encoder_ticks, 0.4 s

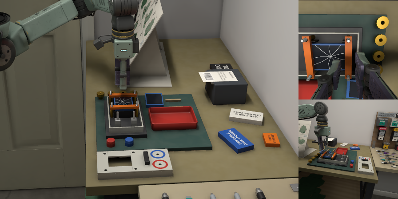R joints -16 104 70 111 69 103 104, 540 -285 105, 0 0 -100, 40 92 0, 22. Torso joints 542. Camera -84 -1502 767, 45 76 -47, 87 -50 2
1866,3234,2848,3312,2835,3216,3229,22,542

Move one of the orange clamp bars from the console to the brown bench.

1858,3219,2879,3334,2857,3189,3226,22,542
